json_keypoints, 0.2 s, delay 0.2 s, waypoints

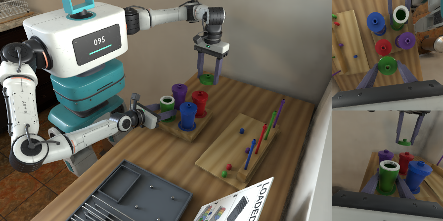R 340 152 924, 8 95 -31, 100 -8 0, 56. L 422 317 1030, 1 1 -100, -100 3 -1, 68. Base. Camera 855 -512 1578, -49 62 -62, 78 62 1
{"right": {"points": [330.8, 38.0, 960.8, 302.6, 155.0, 924.1, 378.3, 148.6, 924.0]}, "left": {"points": [421.4, 315.8, 1150.2, 378.4, 318.5, 1029.8, 466.5, 315.5, 1030.6]}, "base": [0.0, 0.0, 0.000]}

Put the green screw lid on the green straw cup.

{"right": {"points": [330.9, 37.5, 960.7, 307.7, 154.2, 924.0, 373.5, 148.5, 923.9]}, "left": {"points": [396.1, 271.0, 1149.6, 357.1, 270.1, 1029.7, 435.1, 270.4, 1029.6]}}
